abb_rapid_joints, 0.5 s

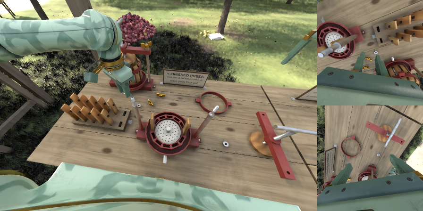R joints 133 60 -112 91 -116 125 -139, 471 -384 1172, 0 0 -100, -83 -56 0, 110. L joints 107 48 -95 119 131 -107 -108, 413 191 1051, 0 -1 -100, 54 84 -1, 30. Torso joints 343. Base. Head 9 54. Camera 137 11 1369, 58 9 -81, 15 -99 0
T_ROB_R: MoveAbsJ [133.3,60.1,-111.6,91.3,-115.6,124.9,-138.7], vmax, fine, tool0;
T_ROB_R: g_MoveTo 110.0;
T_ROB_L: MoveAbsJ [106.8,48.2,-94.9,119.1,131.3,-107.4,-108.2], vmax, fine, tool0;
T_ROB_L: g_MoveTo 30.1;
Set_torso [342.5];
Set_base [0.0,0.0,0.0];
Set_head [8.7,53.9];

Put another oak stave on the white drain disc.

T_ROB_R: MoveAbsJ [133.3,60.1,-111.6,91.3,-115.7,124.9,-138.7], vmax, fine, tool0;
T_ROB_L: MoveAbsJ [102.0,69.8,-99.5,128.5,120.1,-102.2,-93.6], vmax, fine, tool0;
Set_head [8.6,54.0];
